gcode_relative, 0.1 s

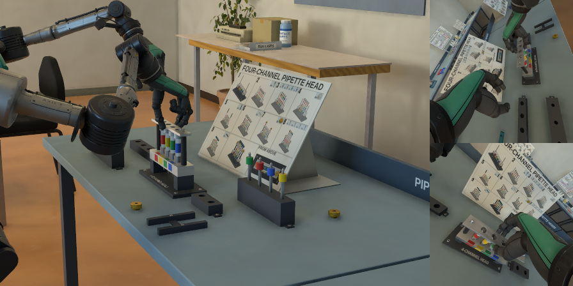R 565 -13 156, 0 1 -100, 100 4 0, 26, tips 15 25 124, 24 67 126, 6 66 126, -10 41 59, -22 40 54. L 579 206 221, 0 0 -100, -51 86 0, 33, tips 15 -23 125, 23 -71 125, 6 -71 126, -10 -40 66, -21 -39 60. Base. Camera -67 -1651 548, 41 88 -24, 91 -42 0

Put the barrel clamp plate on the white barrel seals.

T1 G91 G1 X0.2 Y0.0 Z-0.7 A0.0 B0.0 C0.0 S11.5
T2 G91 G1 X0.0 Y0.0 Z0.0 A0.0 B0.0 C0.0 S33.7
